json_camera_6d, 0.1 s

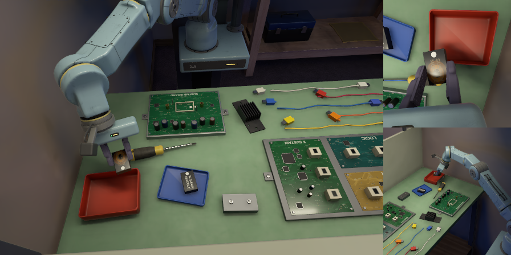R -187 76 541, 16 88 45, -93 28 -22, 33. Camera 570, -3 -61 -79
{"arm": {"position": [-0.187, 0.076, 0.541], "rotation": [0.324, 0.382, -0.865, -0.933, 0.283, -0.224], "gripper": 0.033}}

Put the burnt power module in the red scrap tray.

{"arm": {"position": [-0.209, 0.107, 0.532], "rotation": [0.135, 0.368, -0.920, -0.989, 0.114, -0.099], "gripper": 0.000}}
